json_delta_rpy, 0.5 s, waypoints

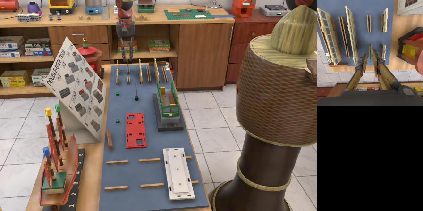R 745 -267 99, -1 0 -100, 96 26 -1, 18. Base. Camera 362 1057 711, 13 -82 -56, -99 -17 1

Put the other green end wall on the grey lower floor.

{"arm": {"position": {"x": 1.0, "y": 0.5, "z": -36.2}, "rotation": {"roll": -0.1, "pitch": -0.1, "yaw": 0.0}}, "base": {"forward": 0.2, "left": 0.0, "turn_left": 0.0}}
